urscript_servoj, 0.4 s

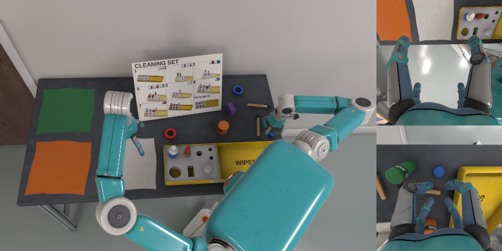R joints -40 79 21 144 73 -83 -54, 186 -429 872, 0 2 -100, -2 100 2, 36, tips 0 -24 123, 25 0 123, 0 25 123, -25 0 123. L joints 111 48 -70 72 -69 110 -37, 491 174 1222, 0 0 -100, 0 -100 0, 126, tips 0 73 123, 73 0 123, 0 -73 123, -73 0 123. Torso joints 443. Base. Camera 87 436 2167, 27 -41 -87, -75 -66 8
servoj([-0.6919, 1.3702, 0.3615, 2.5069, 1.2762, -1.4431, -0.9374]) # right
rq_move(183) # right
set_thumb([0.000, -0.024, 0.123]) # right
set_index([0.025, 0.000, 0.123]) # right
set_middle([0.000, 0.025, 0.123]) # right
set_ring([-0.025, 0.000, 0.123]) # right
servoj([1.9412, 0.8325, -1.2185, 1.2492, -1.2039, 1.9277, -0.6475]) # left
rq_move(0) # left
set_thumb([0.000, 0.073, 0.123]) # left
set_index([0.073, 0.000, 0.123]) # left
set_middle([0.000, -0.073, 0.123]) # left
set_ring([-0.073, 0.000, 0.123]) # left
set_torso([0.443])
set_base([0.000, 0.000, 0.0000])

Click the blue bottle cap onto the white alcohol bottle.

servoj([-0.7967, 1.3005, 0.3693, 2.4797, 1.1944, -1.4011, -1.0287]) # right
set_thumb([0.000, -0.025, 0.123]) # right
servoj([1.9406, 0.8347, -1.2181, 1.2530, -1.2038, 1.9267, -0.6458]) # left
